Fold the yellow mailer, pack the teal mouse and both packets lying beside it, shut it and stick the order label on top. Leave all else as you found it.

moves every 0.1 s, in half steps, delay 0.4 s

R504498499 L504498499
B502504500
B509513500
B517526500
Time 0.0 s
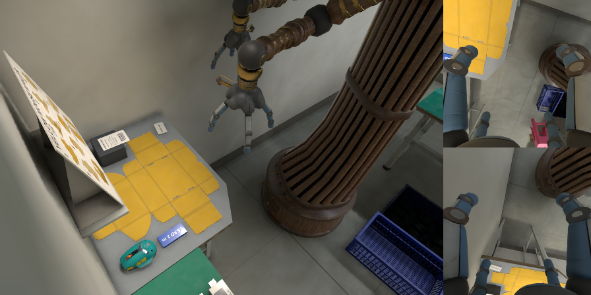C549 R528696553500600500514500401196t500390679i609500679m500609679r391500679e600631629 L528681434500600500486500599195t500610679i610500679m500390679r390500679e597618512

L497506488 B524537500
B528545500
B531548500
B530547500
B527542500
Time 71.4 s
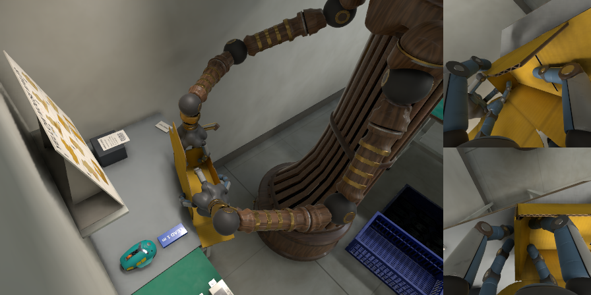C549 R481741446499600499457499410046t500478679i544500679m501543679r480500679e526671541 L495737405472554579534583455096t500556679i579497680m500440679r421507680e615716373

Rt500505497i492500497m499491497r509501495e496494495
Rt500514491i476500490m499475490r523501485
Rt500522484i463500482m500463482r535501475
R502500499500500500500t500517488i475499489m500475488r528501480
Rt500517488m499486493r529499478
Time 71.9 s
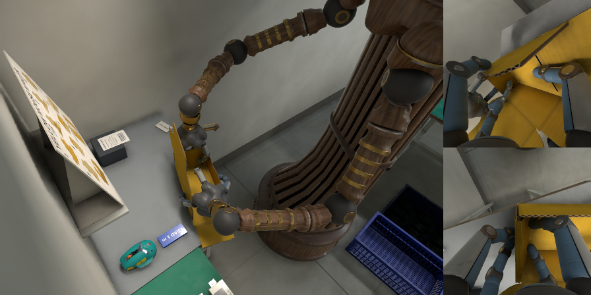C549 R481742447499600499457499410040t500484679i544500679m501543679r485499680e526671541 L495737405472554579534583455096t500556679i579497680m500440679r421507680e615716373

Rt500518487i487496494m496486493r534499472
Rt500492499i507500499m500507499r498500498
Rt500490499r493500501
Rt500490499i508499500m499507499
Rt500485502i509498505m497507499r493502500
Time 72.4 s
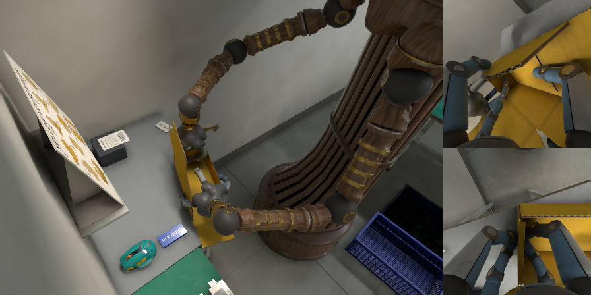C549 R480743447499600500457499410012t500491675i522503671m503522671r491501676e526670541 L495737405472554579534583455096t500556679i578497680m500440679r421507680e615716373

Rt500483504i501496503m496509500r493503500
Rt500481504i493496501m495510502r493504500
Rt500480504i493497501m496514505r493504500
Rt500480503i493498501m501515505r496500501
R501498502t500480501i492501500m504515504r500498500
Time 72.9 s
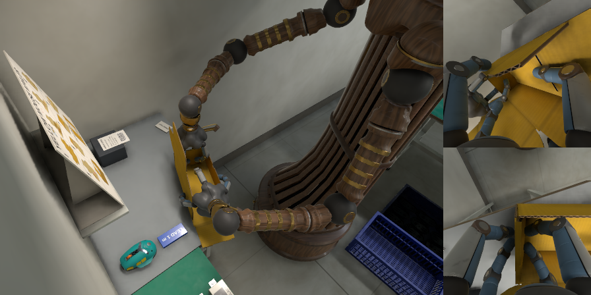C549 R481743446499600500457499410035t500475675i531502672m502530669r483500677e526670541 L495737405472554579534583455096t500556679i578497680m500440679r421507680e615716373

Rt500481500i492503498m507516503
Rt500481499i493505496m507515502r502498500
Rt500486499i497505496m504513501
Ri503503498m499510499
Ri507499499m493507497
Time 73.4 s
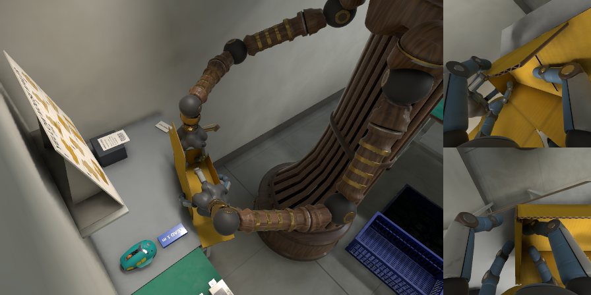C549 R481743446499600499457499410084t500444680i525500675m502548675r476502677e526671541 L495737405472554579534583455096t500556679i578497680m500440679r421507680e615716373

R501494504498502505500
R506488504494506513500
R509482507491510521500
R514480507489512526500i495494502m501513500
R516480507488514529500i493491501m501513500
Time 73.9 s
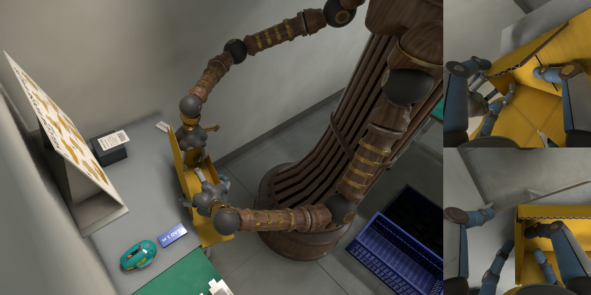C549 R481742446497600499457498410115t500428679i528506672m503562674r478500677e526671542 L495737405472554579534583455096t500556679i578497680m500440679r420507680e615716373

R516482507489512526500i493489501m501513499 Lt500504500i498503499
Ri492489499m500511498 Lt500506500i496506499
Ri493492497 Lt500508499i495508498
R501500504500500500500i495496496 Lt500514500i492508499
Ri502501498 Lt500520502i490505499
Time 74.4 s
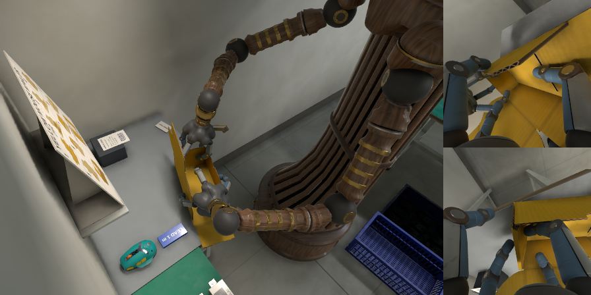C549 R483738447476597491451480415127t500428679i527502674m502574674r478500677e529675552 L495737405472554579533583455096t500556679i580497680m500440679r421507680e615716373

Ri507506499 Lt500525503i487500500
Ri507510499 Lt500525504i485494501
Ri507510499
Ri504506499 Lt500506504i498492501
R501500502500500500500i500498500 L501500502500500500500t500508505i499488501
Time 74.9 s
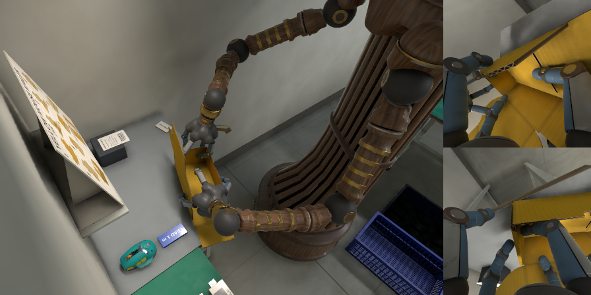C549 R484737447472595490450476417136t500428679i525498673m502583672r478500677e530677555 L495738405471553579533583456095t500554676i580506678m500440679r421506680e615717374

Ri496489502 L501498502t500512505i500488500
R501498502i493489501 Lt500516503i499490499
Ri493489501 Lt500519501i496496499
Ri492489500 Lt500522500i494503499
Ri492489498
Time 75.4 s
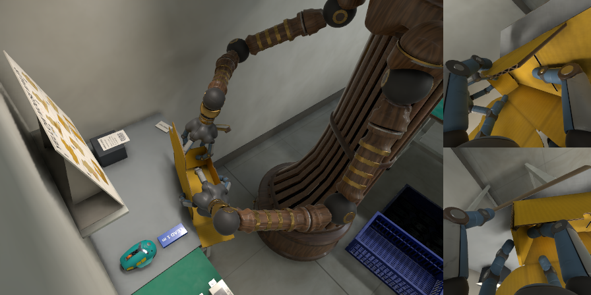C549 R483737448473596490450477417136t500428679i531509672m502583672r478500677e530677555 L495738405472555579533583454095t500555679i579497679m500440679r421507680e615716373

Ri493491497
R504500505500500504500i496496496
R507500506497504508500i502500498
R509500507491514510500i507505499
R511500506486522514500i507508499 Lt500502501i496503501
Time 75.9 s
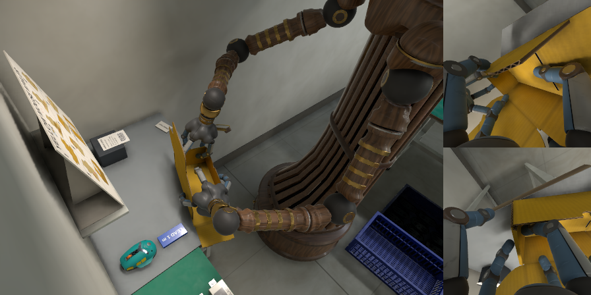C549 R483736447473596490449476417136t500428679i524497675m502583672r478500677e530677555 L495737405472553580533583456098t500558679i580497678m500440679r421509680e615716373

R511500506484524515500i507508499 Lt500502500i492506501
R510498505482526516500 Li488508502
R510498505482526516500i500499501 Lt500506500i487508501
R510498505483526511500i494493502e527532509 Lt500509501i486505501
R508500503484528504500i493489501e522528502 Lt500512502i488500500
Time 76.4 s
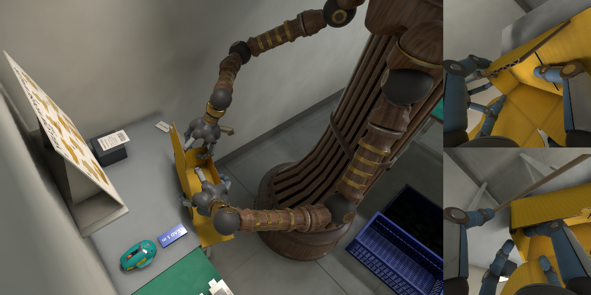C549 R485736448463592486442466426136t500428679i529505673m502583672r478500677e534682558 L495737405472554580533583456097t500557678i582498678m500440679r422509680e615716373

R506502504485528500500i493489501 Lt500514502i492494499
R503502503485528495500i491489498
R503502503487526494500i490492497 Lt500504501i506493498
R503502503489522494500i491497495 Lt500506502i509491498
R501502504492516497500i496505496 Lt500508503i510490497
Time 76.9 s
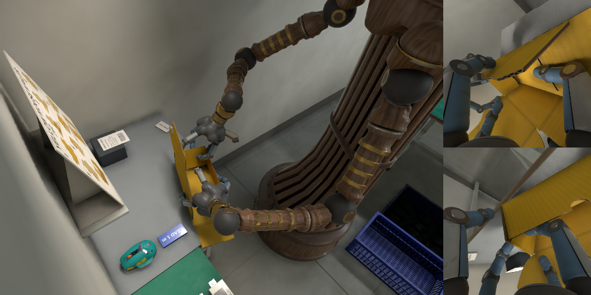C549 R487736449452586483428450452136t500428679i528500675m502583672r478500677e543693561 L495737405471554579532583455097t500557678i573504680m500440679r422508680e615717373

R501500504496508500500i502511498 Lt500512503i507493498
Ri506511499 Lt500515503i499498500
Ri507511499 Lt500518501i491505502
Ri508507500
Ri502501501r502500501 Lt500503500i492506502
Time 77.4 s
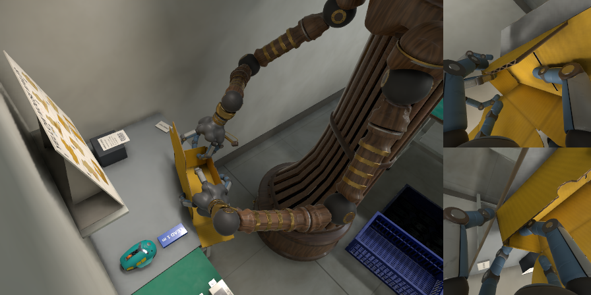C549 R487737448453587483419450470136t500428679i522497672m502583672r478500677e546698559 L495737405472554579533583455096t500556679i584495677m500440679r422507680e615717373

Ri493493501r510500497 Lt500504500i488507502
Ri493491501r515500492 Lt500505500i487508501
Ri493492501r515500491 Lt500508500i485507500
Ri486495493r514500491 Lt500511501i486504499
Ri486495492r514500490 Lt500513502i489499499
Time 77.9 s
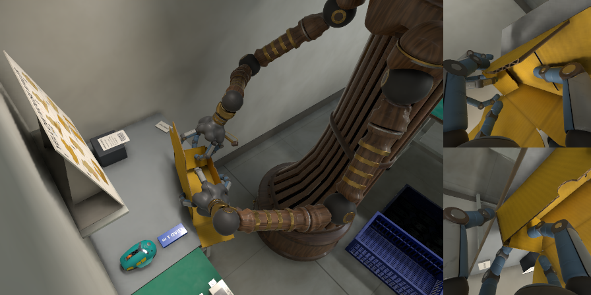C549 R487736449453586483419450471136t500428679i532510673m502583672r478500678e547698559 L495737405472554579533583455097t500557678i581499679m500440679r422508680e615716373

Ri486494492r514500490 Lt500515503i493494499
Ri486494491r514500490
Ri486496491r513500490 Lt500503501i503495500
Rr513501490 Lt500505502i506492500
Lt500507502i508489500
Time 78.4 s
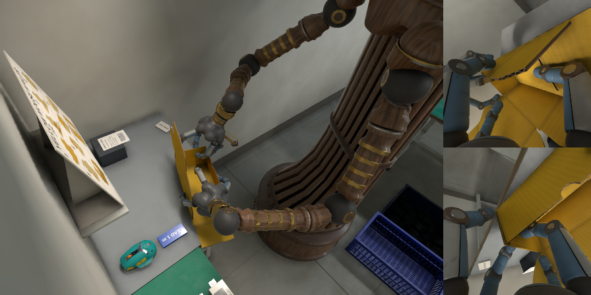C549 R487737449453586483419450471136t500428679i521500671m502583672r492500670e547698559 L495737405472554579533583455097t500557678i574505679m500440679r422508680e615717373

Lt500510502i506491499
Lt500513502i500500499
Lt500516501i497506500
R503500501501498497500 Lt500518501i496507501
R503504501502494493500
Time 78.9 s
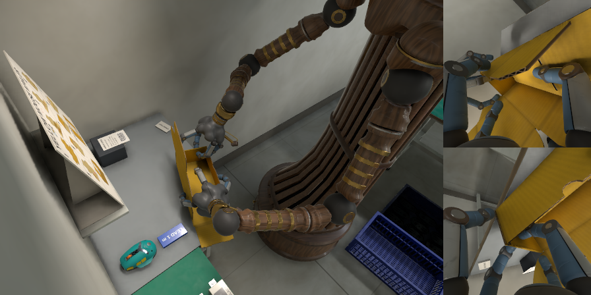C549 R487737449453586483419450471136t500428679i517497669m502583672r494499668e547698559 L495737405472554579533583455096t500556678i582493679m500440679r423507681e615716373

R502508499505492490500
R502512499506492487500e482482492
R502514499505494485500
R502516499507496484500 Lt500501501i498500500
R502518499507498484500m501498502 Li497500499
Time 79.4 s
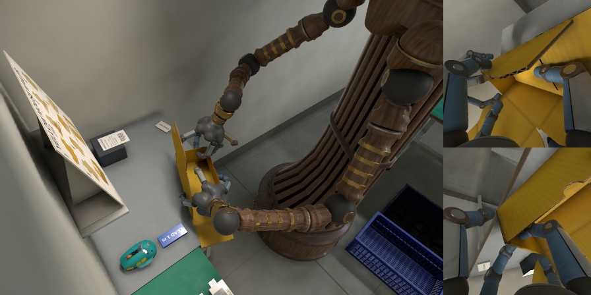C549 R487738449456588483418453468136t500428679i517497669m502583672r494499668e546698559 L495737405472554579533583455098t500558678i579500679m500440679r423508680e615716373

Rm501497504 Lt500502502i495501499
Rm501494504 Lt500505502i494501499
Lt500508502i493502499
Ri492498495m501497503r507500496 Lt500511502
Ri507500499m500497502r493500500 Lt500514501i493502500
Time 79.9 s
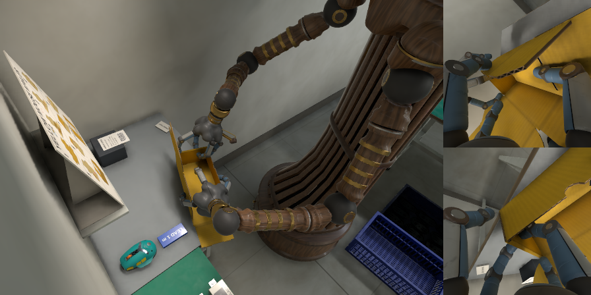C549 R487738449463591484416460464138t500428679i518498670m502585670r494501668e544695558 L495737405472554579533583455096t500556678i578500679m500440679r423507681e615716373

Ri507501499m499494504
R502518499506500489500i507502499m498494504r493500500
Ri507502499r493499500
Ri508501500m500494504r492500501
Ri509500501m502494504r491500502
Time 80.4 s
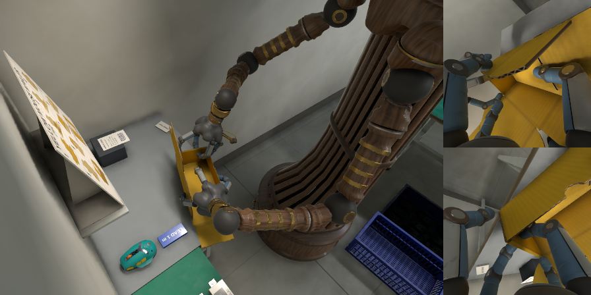C549 R487738449462591484416459464138t500428679i522498668m501585670r490501668e544695558 L495737405472554579533583455097t500557679i577501678m500440679r423508680e615716373

Ri511499502m504494504r489500503
Ri511499502m505494504r489500504
Ri511499502m506494504r488500504
R498518501i511500502r488500503
Rm505494504r489500502
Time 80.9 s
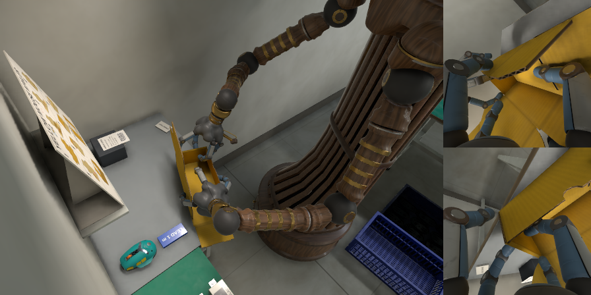C549 R488738449462591484416458464138t500428679i533500669m500585672r479500669e544695558 L495737405471554579532583455098t500557678i577501678m500440679r423508680e615716373

Rm504494504r489500502
Rr489500502 Lt500503501i501498501
R500514500505500491500m503494504 Lt500504501i501497502
R502504499503504501500m502494504 Lt500506501i502496502
R502496499503500507500m501494503 Lt500509501i500497501
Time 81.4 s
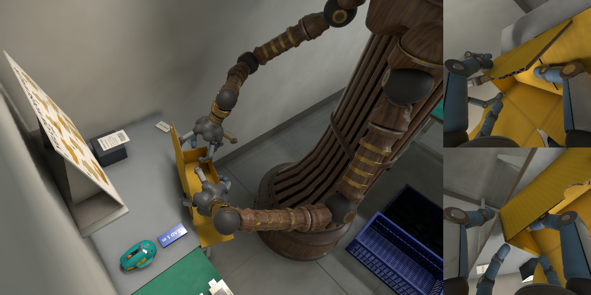C549 R487738449461591484416458465136t500428679i547499671m502583674r462500674e544695558 L495737405471554579533583455098t500558678i577501678m500440679r423508680e615716373

R500490500504490511500m499496501 Lt500512501i498499500
R501488502509480512500m498499499 Lt500515501i496501498
R499492503513474512500i498500503m498503500r500500502e478472511
R496498501516472507500i494501502m498504500
R496500500515470500500i493501502m499504501r501500502
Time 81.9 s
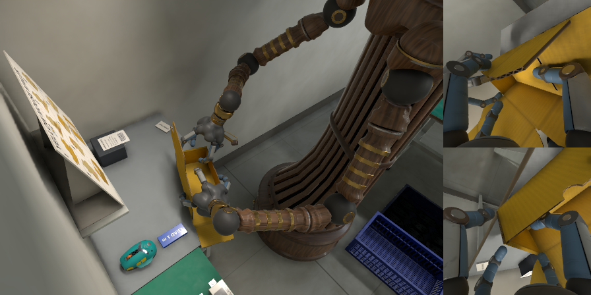C549 R487737449454588484421452463131t500428679i547499671m503578678r454500675e545696559 L495737405472554579533583455096t500556678i579498680m500440679r424507680e615717373

R495500498517470495500i493500502r501500502 Lt500502502i498501501
R494502500518472491500i493497501 Lt500504502i496502501
R494502500518472486500i493494501 Lt500505503i493502502
R494502500518472486500i495491502 Lt500509502i488503501
R494502500516474487500i501489502m499503500 Lt500512502i484503500
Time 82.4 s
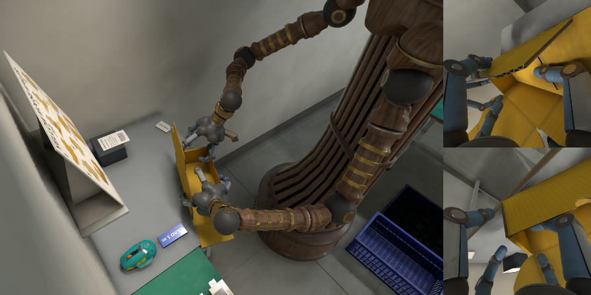C549 R486736448454587483434454440135t500428679i543503674m500582678r454500677e540690561 L495737405471554579533583455098t500557678i580499678m500440679r424508680e615717373

R496502500513478490500i509488503m499504500e476466482 Lt500515501i483503500
R498502501509484494500i516489504m498506501 Lt500517500
Ri515491503m498508500
Ri514493502m498509500 Lt500503500i495499499
Lt500503501i492497499
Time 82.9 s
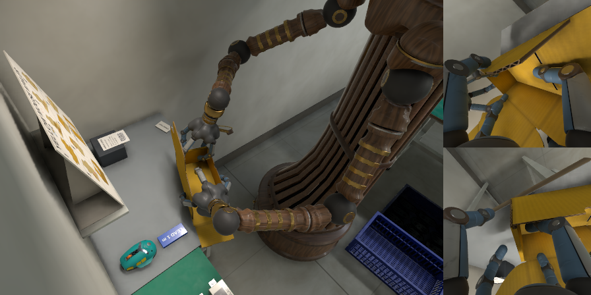C549 R484736448469594489448473419134t500428679i537499677m501581678r455500679e531678556 L495737405472554579532583455097t500557679i582501679m500440679r423508680e615716373

Lt500504502i490495500
Rt500510500i497504499m499490500 Lt500506503i485494500
Rt500519501i494507498m499483500 Lt500510503i483495500
Rt500519501i493509497 Lt500513503
Rt500518500 Lt500516502i483497500
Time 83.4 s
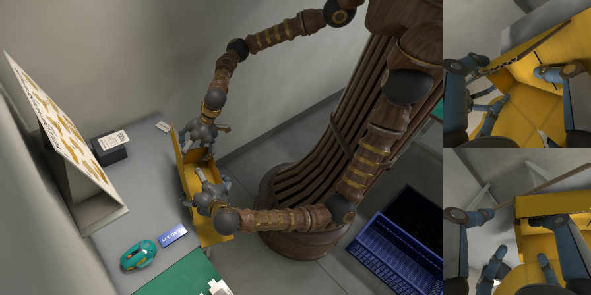C549 R483736448471595489450475417135t500428679i547497680m501582679r455500679e530677556 L495737405472554579532583455097t500556678i585501679m500440679r422507680e615717373

R504500500t500512499i502499499
Ri509492502
Rt500503500i516488504
Ri516488504
Ri516488503 Lt500503500i499501500
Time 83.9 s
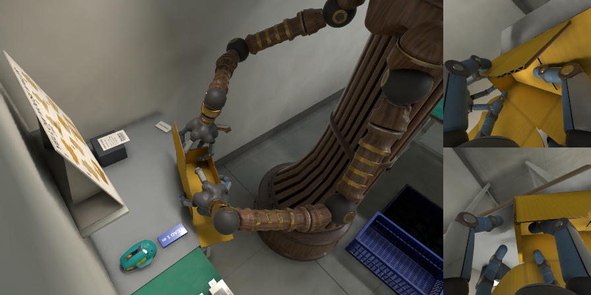C549 R483736448471595489450475417096t500451679i538507676m500566679r455500679e530677556 L495737405472554579532583454097t500556679i578499679m500440679r423507681e615716373

Ri514488502m500496499 Lt500505499i497501500
Ri510491501m499493499 Lt500507499i494501500
Ri502497500m499491499 Lt500510499i487501500
Ri493503499m499492499 Lt500513500i483500501
R506500500500498500500m500494499 Lt500514501i483498500
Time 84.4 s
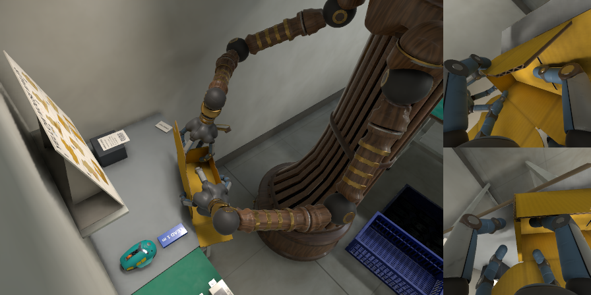C549 R483736448471595490450475417090t500455679i551496680m500564679r455500679e530677556 L495737405473554579532583454096t500556678i583500679m500440679r424507681e615716373

R504506499507496495500 Lt500515503i483497500
R499512496512494491500i498499499
R494520496518492486500 Lt500501503i497499501
R493524494523490482500i499499500 Li496498501
R493522492522490480500i499500500m500499500 Lt500502504i494497501
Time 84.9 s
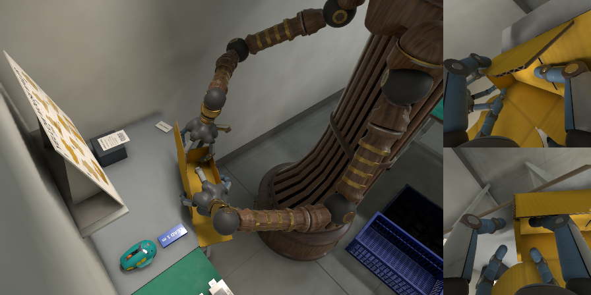C549 R483737448472596490450477417080t500455679i546499680m500555678r455500679e530677556 L495737405472554580532583455099t500558676i580501679m500440679r424507681e615716373

R491520493521492481500i498501499m499496499 Lt500506503i490498500
R491520495518494486500i497502499m499493498 Lt500510502i487499499
R497518497512496491500m499493498 Lt500514500i487501499
R498516501507500495500i498501499m500497499 Lt500517499i487503500
R499518503i499500500m499498500
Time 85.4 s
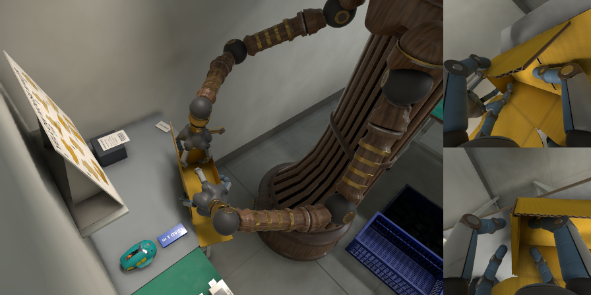C549 R482742446489599506455500411078t500455679i543499679m501553677r455500679e526671542 L495737405472554579532583455095t500555680i581499679m500440679r423506681e615716373

R499520503m499498499
R499520503m498498499
R499514503m499497499
Rm499499500
hold
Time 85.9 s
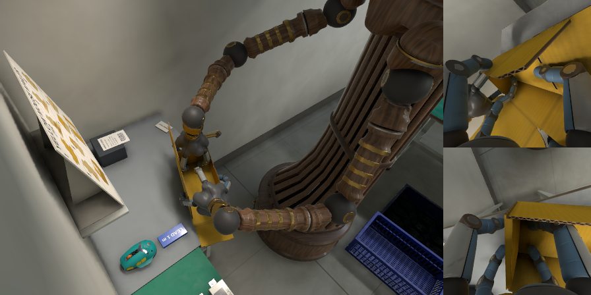C549 R481747446495599513458509410070t500455679i540501678m502544675r455500679e526669533 L495737405471554579532583455098t500558678i578500679m500440679r422508680e615717374

Rm499501500
L503504497
L507498486499502498500
L516492470498508501500
L521490449491510506500
L525492432484510508500
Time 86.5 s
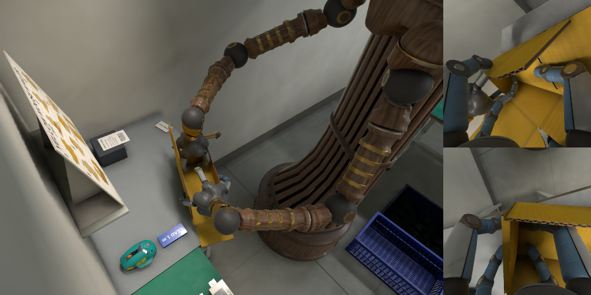C549 R482748445496599512458509410066t500455679i539500677m501541674r455500679e526670532 L495737405471554579532583455099t500558678i577500679m500440679r422508680e615717373

L527490423486508508500t500496501i504499500
L531488415490506506500t500489501i507499499e512478461
L536484413493504505500t500485500i511498498e516478459
L538482412t500496500i505499499r507501500e515478462
L533484425498502501500t500503500i499500500
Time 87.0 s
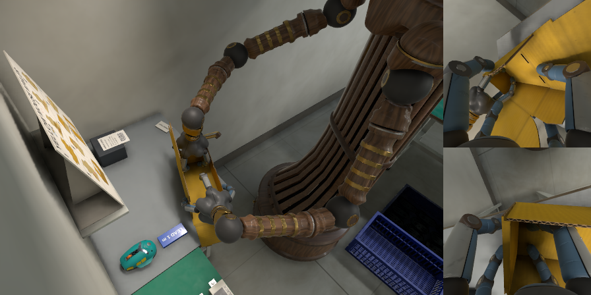C549 R482748445496599512458509410066t500455679i539500676m502541674r455500679e526670532 L499735394475558577524581446107t500566679i573501680m500440679r421506681e615714369

L518490458t500505500
hold
R498510505 Lt500502500i498501500
R501500502500500500500 L501498502500500500500
hold
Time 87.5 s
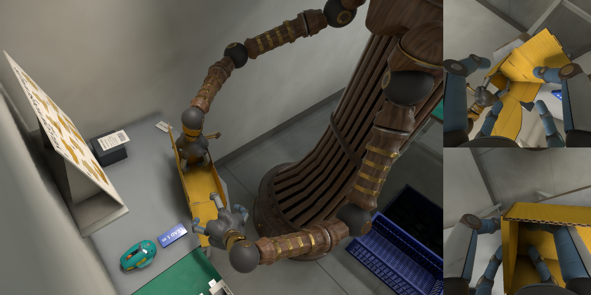C549 R482748445496599512458509410066t500455679i538499676m501541674r455500679e526670532 L508732371475561576519580443098t500557679i580499679m500440679r433508680e620709360

R501500502 Li499500500
hold
hold
R501506504501504504500 L508496493498500501500
R500512504502504506500 L511494485496502500500
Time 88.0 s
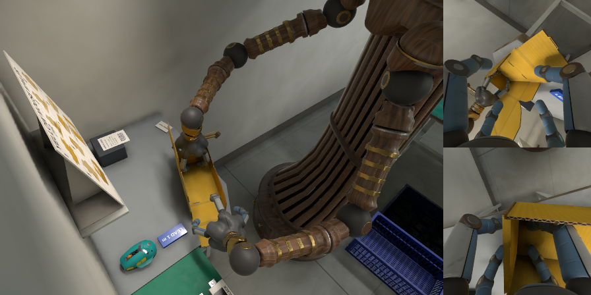C549 R481747445497599512459509409067t500455679i539500677m501541674r455500679e526670532 L508732371475561576519580443100t500560679i578500679m500440679r434508680e620709359

L508494488
hold
hold
hold
hold
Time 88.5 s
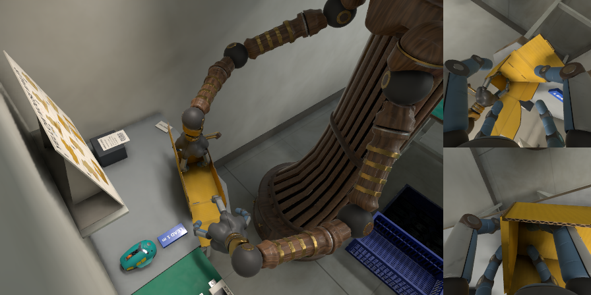C549 R482748445495599512457509410067t500455679i538499676m501542674r455500679e526670532 L510731369476562575519579441100t500560679i578500679m500440679r434509680e620708358

hold
Lt500487502i486500500m500507502r513491500
Lt500491504i494500503r507491503
Lt500491504i493500503m500507502r507493503
Lt500491503i493500503m500507502r507498502
R498510505 Lt500487501i493500503m500507502r507500502
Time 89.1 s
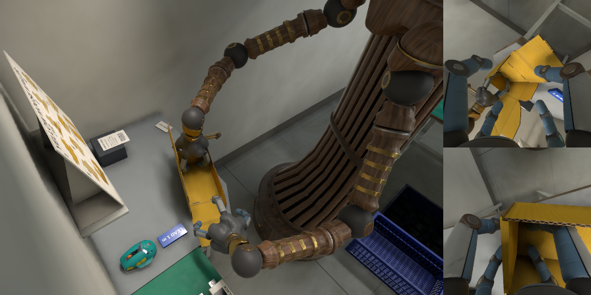C549 R482748445496599512458509410067t500455679i538499676m501542674r455500679e526670532 L510731369476562575519579441097t500558680i575500679m500441679r436507681e620708358

Lt500485500i493500503m500507502r507500502
Lt500482497i493500502m500507501r507500501
Lt500481496i493500502m500507501r509500500
Lt500484496i491500502m500508501r511500500
Lt500490497i491500501m500509500r511500499
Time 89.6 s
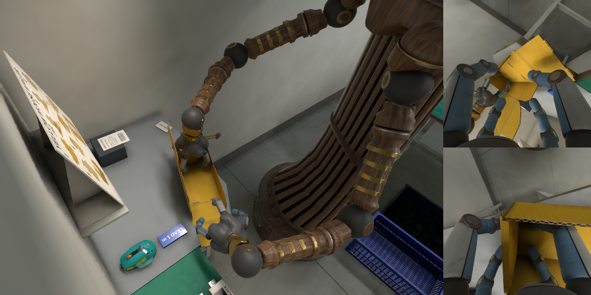C549 R481748445496599512458509410067t500455679i538499676m501542674r455500679e526670532 L510731369476562575519579441071t500541684i565500683m500451683r446500684e620708358

Li488500500m500510499r511500499
Li487500499m500512498r512500498
L503500501502498499500i487500499m500512498r512500498
L509502505504492494500i487500498m500512497r512500497
L516502509506484489500i487500497m500512496r512500496
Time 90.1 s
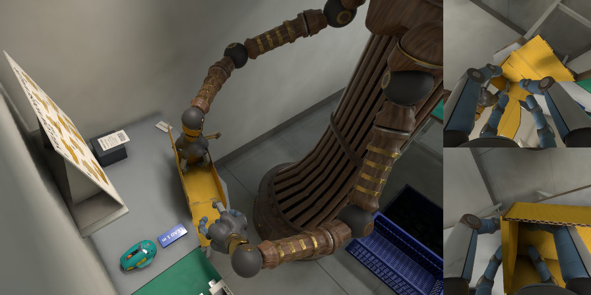C549 R481748445496599512458509410067t500455679i538499676m501542674r455500679e526670532 L510731369476562575519579441037t500518679i554500686m500462684r459500685e620708358

L523504510509476486500i487500497m500509497r511500496
L527506513510472483500i488500497
L527506513512472480500i489500497r504500499
L525506514512474480500i489500497
L525506514512474482500i491500498
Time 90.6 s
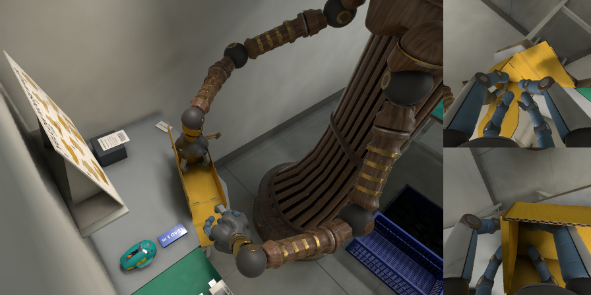C549 R481748445496599512458509410067t500455679i538499676m501542674r455500679e526670532 L512732369473561575528579446019t500517679i535500683m500479680r477500681e622710360

L527506513512472480500
L527506513513472480500
L527506513512472480500e522522541
L527506513512474480500
L527506515512474482500
